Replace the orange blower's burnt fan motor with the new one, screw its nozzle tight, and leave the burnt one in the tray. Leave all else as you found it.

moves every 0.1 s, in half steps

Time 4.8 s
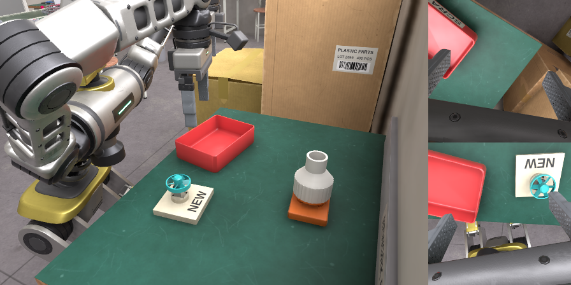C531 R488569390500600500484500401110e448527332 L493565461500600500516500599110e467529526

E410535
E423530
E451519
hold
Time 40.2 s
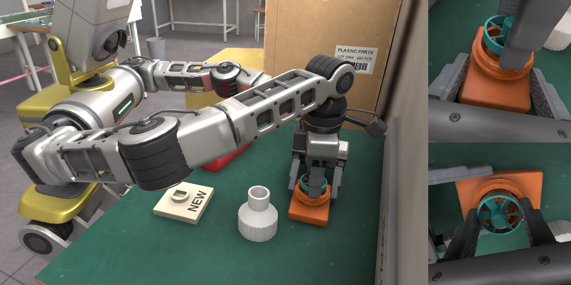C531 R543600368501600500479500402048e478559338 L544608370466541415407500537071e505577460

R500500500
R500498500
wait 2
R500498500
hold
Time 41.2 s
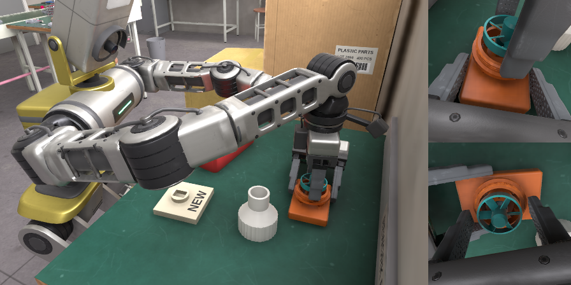C531 R543599368500600500479500402066e478558338 L544608370466542416407500537071e505577460

hold
R499494498500498500500
R499484498500496500500
R498468501500492500500
R496450500500488500500
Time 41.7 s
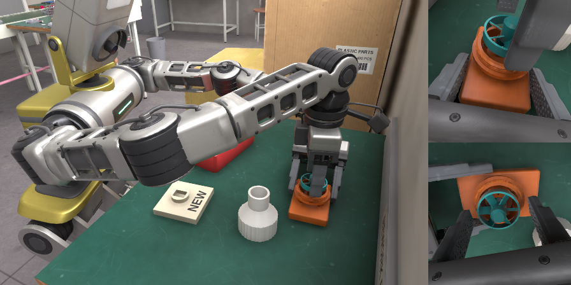C531 R543596368500600500482500402066e478557339 L544608370466542416407500537071e505577460

R481446491500484500507
R458456479500480500500
R433470465500478500512e452484438
R417482457500478500500e438490424
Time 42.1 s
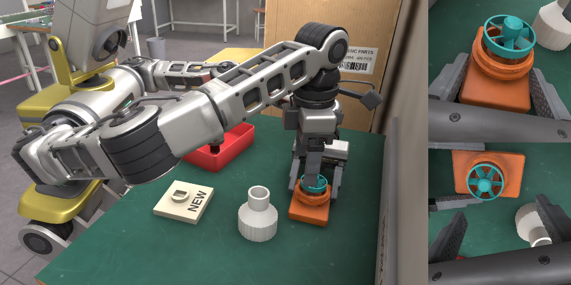C531 R534586363501600500496500400082e472553333 L544608370466542416407500537071e505577460

R411490455501478502508
R417492459501480502500
R437494468500484500503
R458496479498488501500
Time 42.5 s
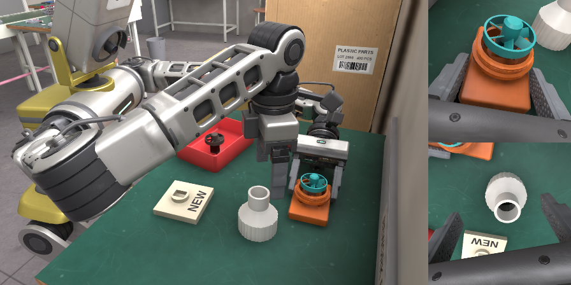C531 R518584355501600500510500401093e460554319 L544608370467542416407500537071e505577460

R478498490
R490500498501498502500
R497500499
hold
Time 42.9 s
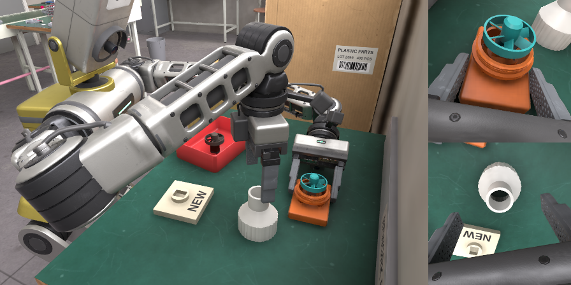C531 R515584354500600500513500401093e458554317 L544608370466542416407500537071e505577460

hold
R500514500
R500530500500500500497
R500550500
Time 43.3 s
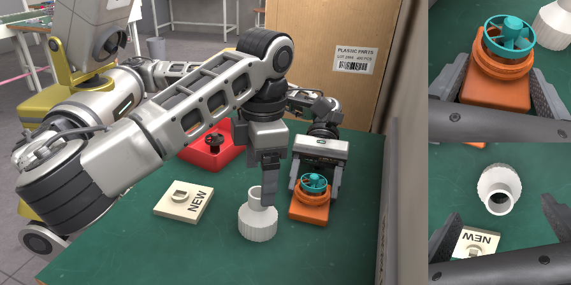C531 R515587354500600500513500401090e457555316 L544608370466542416407500537071e505577460

R501566502500500500497
R500576500
R500574500
R500558500e497514493
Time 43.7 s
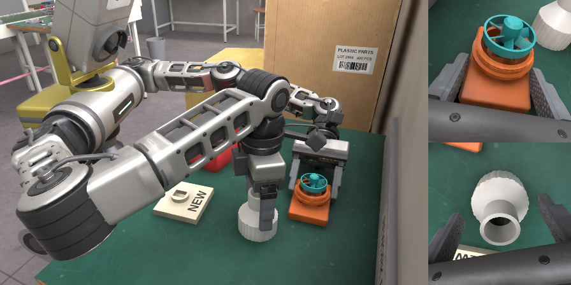C531 R515602354500600500513500401087e457562313 L544608370466542416407500537071e505577460

R502538499e498508496
R500518500
hold
hold
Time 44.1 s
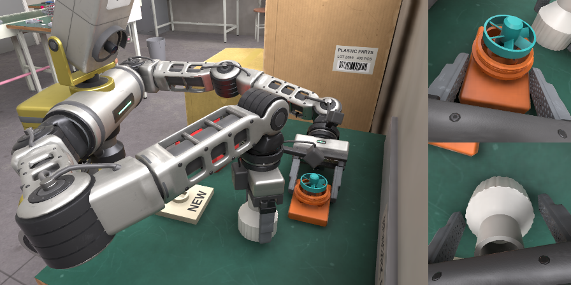C531 R515607354500600500513500401087e456563313 L544608370466542416407500537071e505577460

hold
hold
R500498500500500500473
hold
R500500500
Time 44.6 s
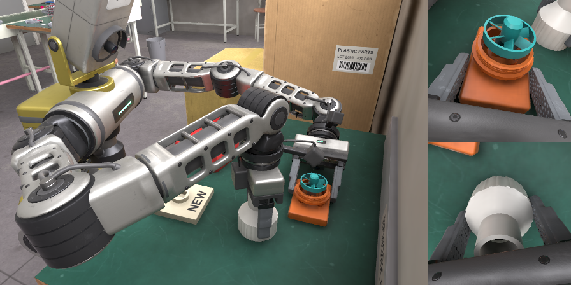C531 R515607354500600500513500401069e456563313 L544608370466542416407500537071e505577460

hold
R500492500
R500478500
R503456501
R505436502
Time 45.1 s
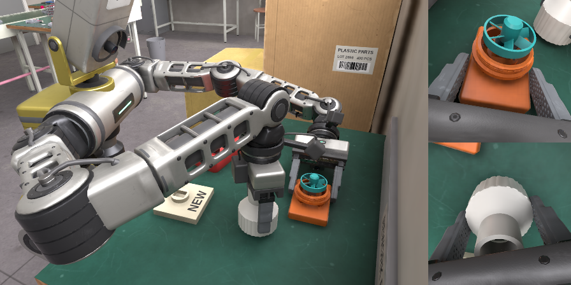C531 R515602354500600500513500401069e457562313 L544608370466542416407500537071e505577460

R524430511
R556442529500502500500
R583456543
R599468549
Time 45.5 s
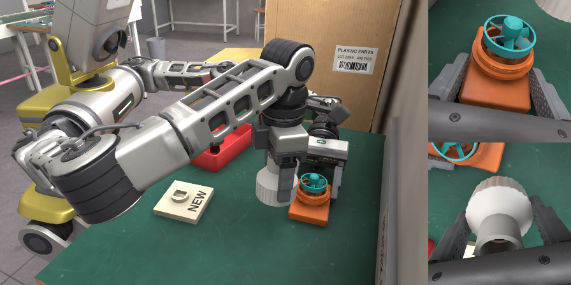C531 R526589359500600501512501401069e466555324 L544608370466542416407500537071e505577460

R594482547499502498500
R577498539499504498500
R551512524
R527524512
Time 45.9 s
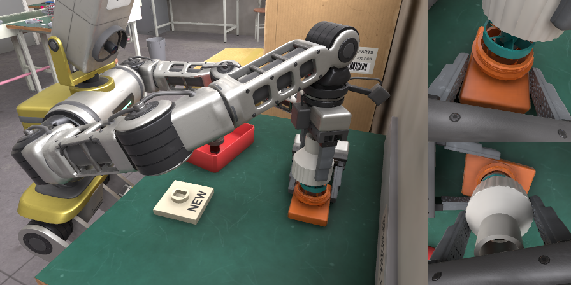C531 R542588367500600500511500401069e478554341 L544608370466542416407500537071e505577460

R510524504
hold
hold
hold
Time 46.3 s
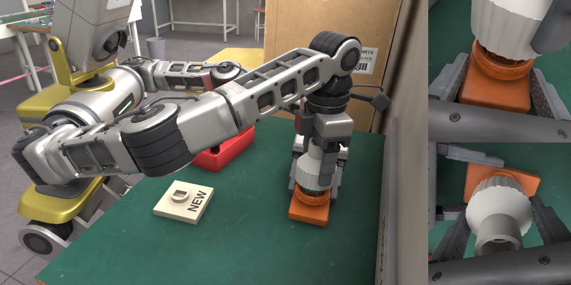C531 R543591368500600500511500401069e479555341 L544608370466542416407500537071e505577460

R499506498500486500500
R499514498500470500500
R499520498500466500500e496504491
R499520498500472500500
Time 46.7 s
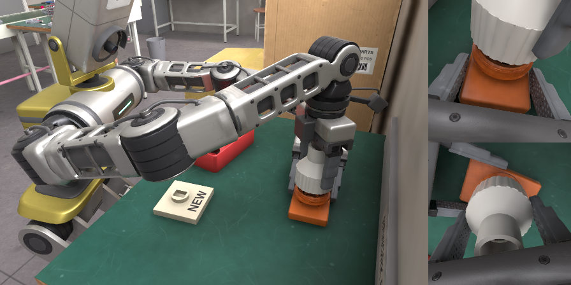C531 R543593368500600500527500404069e479556340 L544608370466542416407500537071e505577460

R499516498500484500500
R500516500
R500516500
R499514498
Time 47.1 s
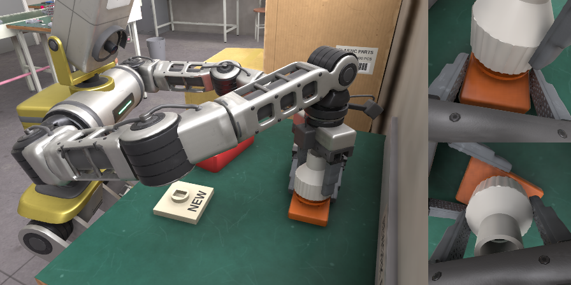C531 R543597368500600500534500406069e478558339 L544608370466542416407500537071e505577460

R499508498
hold
hold
R501504497500544500500
R501504497500590500500
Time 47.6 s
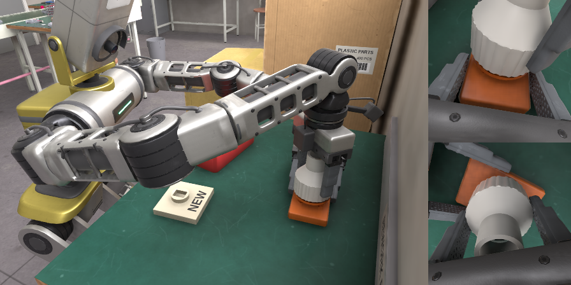C531 R543597368500600500523500403069e478558338 L544608370467542416407500537071e505577460

R501504497498610501500
R501504497498610501500
R501504497500610500500
R501504497500610500500
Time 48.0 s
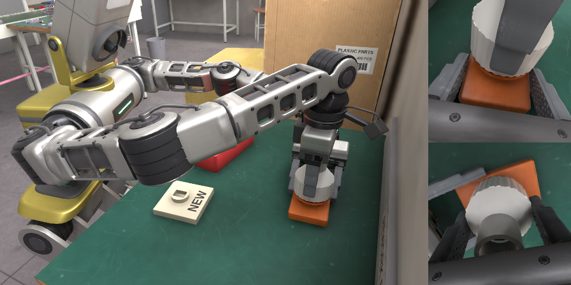C531 R543597368500600500447500415069e478557339 L544608370467542415407500537071e505577460

R501504497500612500500e496490500
R501504497500612500500
R501504497500610500500
R501504497498610501500
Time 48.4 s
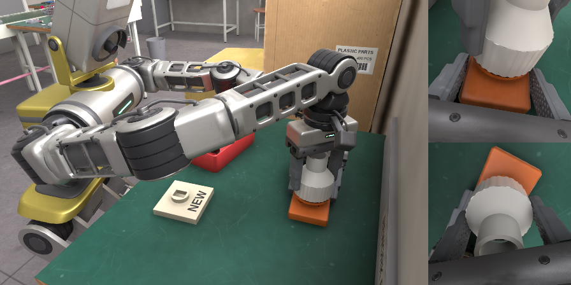C531 R543597368500600500402500479069e478555339 L544608370467542416407500537071e505577460

R501504497500610500500
R501504497500612500500
R501504497500612500500e497488503
R501504497500610500500
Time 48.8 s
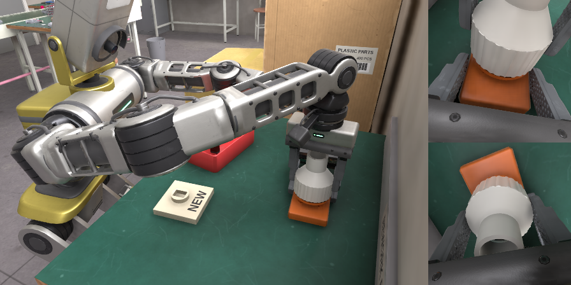C531 R543598368500600500417500556069e477554339 L544608370467542416407500537071e505577460

R499504498500610500500
R499504498500612500500
R499504498500612500500
R499504498500610500500
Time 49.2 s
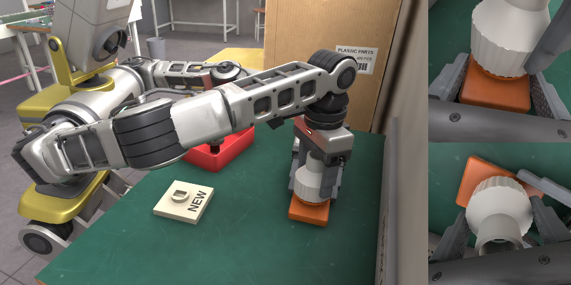C531 R543598368500600500483500599069e477552340 L544608370467542416407500537071e505577460

R501504497500610500500
R501504497500610500500
R499504498500610500500e495484504
R499504498500610500500
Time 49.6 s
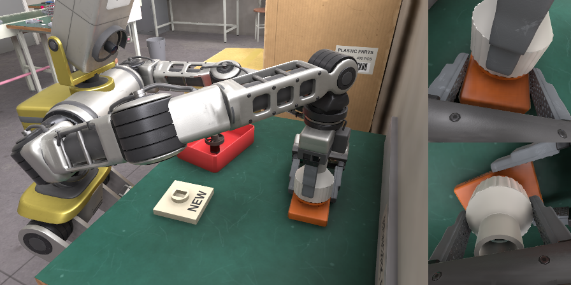C531 R543598368500600500558500581069e476550341 L544608370467542416407500537071e505577460

R499504498500612500500
R501506497500612500500
R501504497500610500500
R501504497500610500500
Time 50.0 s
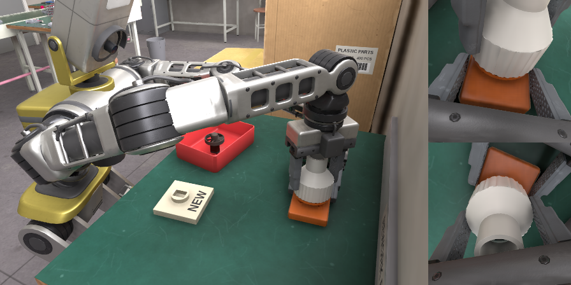C531 R543598368500600500599500514069e475548342 L544608370467542416407500537071e505577460

R501504497500610500500
R501504497500610500500
R501504497498610501500e496484510
R501504497498606501500
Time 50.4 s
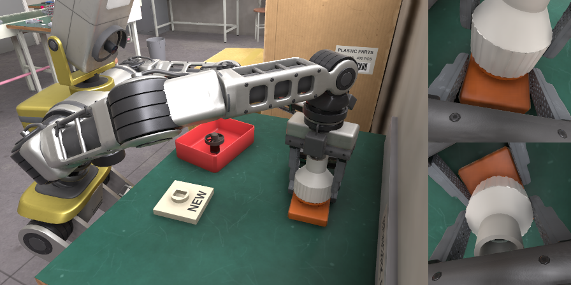C531 R543598368500600500579500439069e475545343 L544608370467542416407500537071e505577460

R499504498500582500500
R500506500500554500500e493476520
R500506500498538501500e491456545
R501504497498522501500e492466538
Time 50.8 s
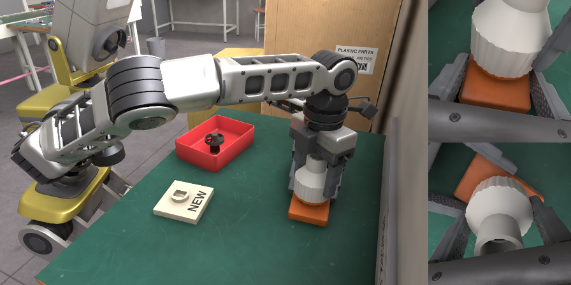C531 R543598368500600500544500410069e473539348 L544608370467542415407500537071e505577460

R501504497
R501504497500502500500
hold
R501504497500500500512
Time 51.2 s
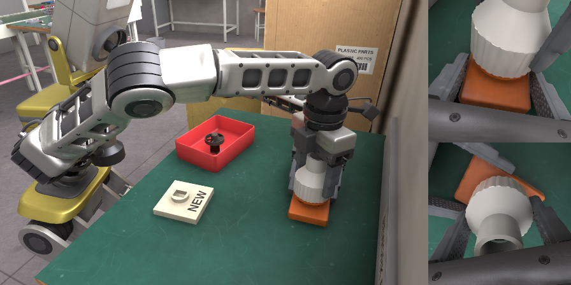C531 R543598368500600500541500409069e473538350 L544608370467542416407500537071e505577460

hold
hold
hold
R498500501500494500500
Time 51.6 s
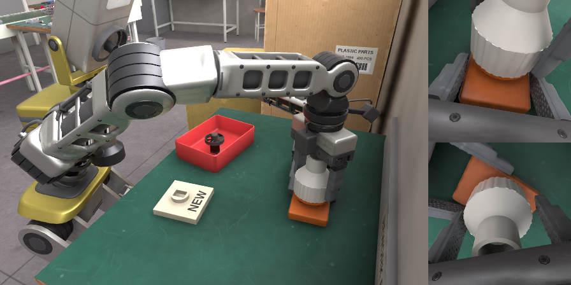C531 R543599367500600500541500409081e473538350 L544608370467542416407500537071e505577460

R499500503500456500500e505518481
R501498502500416500500
R501500497500396500500
R500500500500392500500
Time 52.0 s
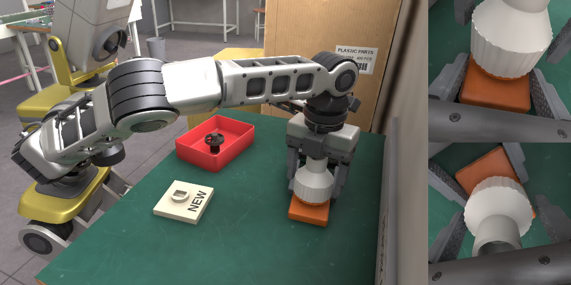C531 R543598367500600500586500448081e474541346 L544608370466542416407500537071e505577460

R500500500500390500500
R500500500500392500500
R500500500499392498500
R500500500500390500500
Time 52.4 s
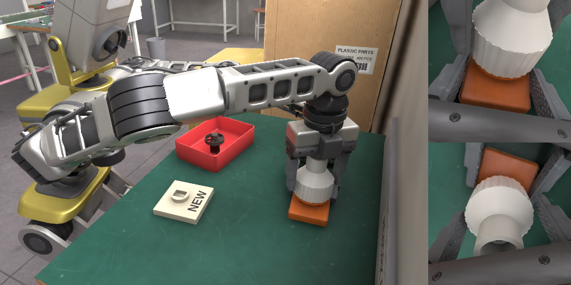C531 R543598367500600500597500526081e475544344 L544608370466542416407500537071e505577460

R500500500500390500500
R500500500500392500500
R500500500500392500500
R500500500500392500500
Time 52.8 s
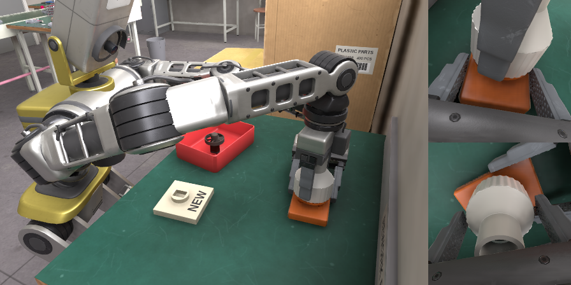C531 R543598367500600500549500587081e476548342 L544608370466542416407500537071e505577460

R500500500500392500500
R500500500500390500500e501506497
R500500500500390500500
R500500500500392500500
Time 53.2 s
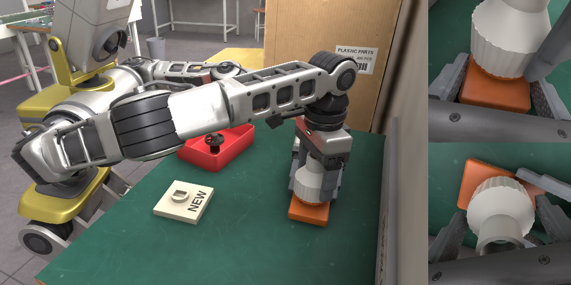C531 R543598367500600500471500596081e476550341 L544608370466542416407500537071e505577460

R500500500500392500500e503506497
R500500500500392500500
R500500500500392500500
R500500500500390500500
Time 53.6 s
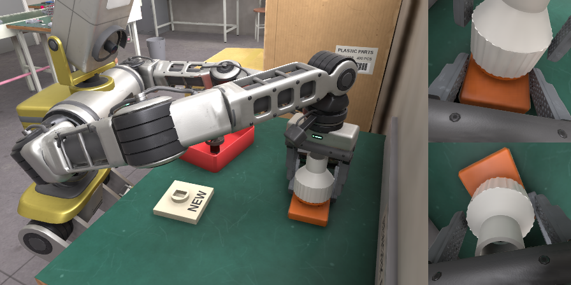C531 R543598367500600500411500546081e477551340 L544608370466542416407500537071e505577460

R500500500500390500500
R500500500500392500500
R500500500500392500500e502504499
R500500500500392500500
